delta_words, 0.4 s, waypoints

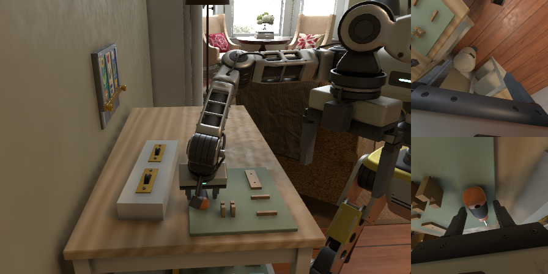R -10 455 700, -3 86 51, -100 0 -6, 56. L 205 234 423, 0 100 0, 59 0 -81, 110. Base. Camera 483, 0 39 92, 100 0 0

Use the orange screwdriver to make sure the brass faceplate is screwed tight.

R right 0 tipaway 0 close 33 B500500500
